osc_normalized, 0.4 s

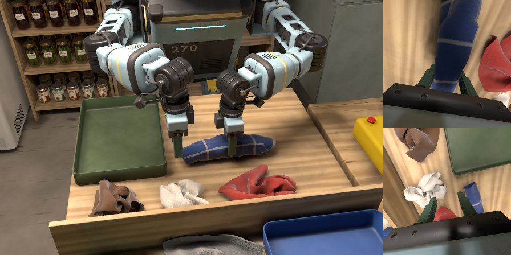R 647 -139 144, 0 -1 -100, -100 0 0, 51. L 553 25 45, -1 0 -100, 100 0 -1, 52. Base. Camera 1441 -201 832, -78 10 -62, 14 99 -1

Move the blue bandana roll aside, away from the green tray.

[0.002, -0.001, -0.001, 0.000, 0.000, 0.000, 0.08, -0.066, 0.107, 0.177, 0.000, 0.004, 0.188, 0.16, 0.000, 0.000, 0.000]
